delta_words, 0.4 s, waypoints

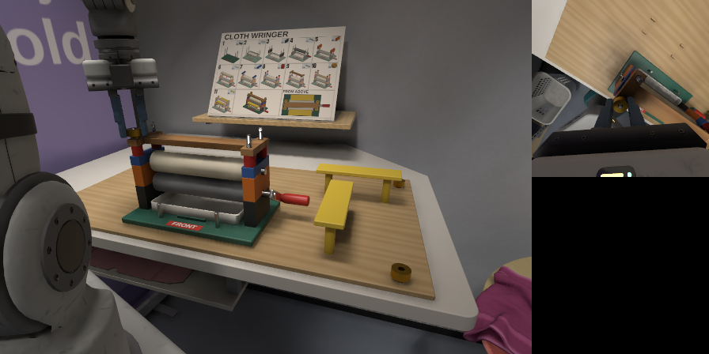R -247 117 554, 1 100 -1, 94 0 35, 25. Camera 299, -1 36 93, 100 2 0

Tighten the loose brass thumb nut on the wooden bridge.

R up 1 cw 1 open 14
